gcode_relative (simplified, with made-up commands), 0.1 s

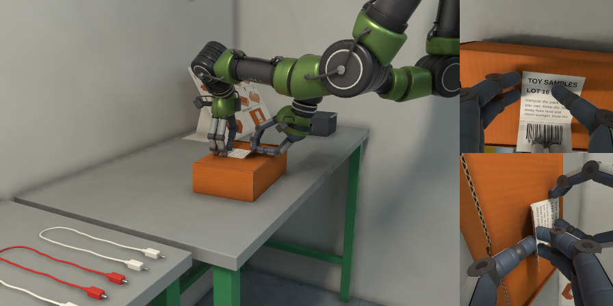R 502 -6 102, 79 -3 -61, 61 -3 79, 0, tips 0 -6 144, 12 5 146, -12 5 146. L 588 11 94, 1 -1 -100, -4 -100 1, 35, tips 0 26 145, 12 -26 146, -12 -26 147. Base. Camera 153 983 387, 38 -88 -28, -92 -40 -1

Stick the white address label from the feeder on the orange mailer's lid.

T1 G91 G1 X0.0 Y0.0 Z0.3 A0.0 B0.0 C0.0 S0.2
T1 M100 (thumb) 0.0 -4.1 2.6
T1 M100 (index) 0.0 3.1 1.7
T1 M100 (middle) 0.0 4.9 2.9
T2 G91 G1 X-2.0 Y0.3 Z4.6 A-0.3 B-0.1 C0.0 S37.4
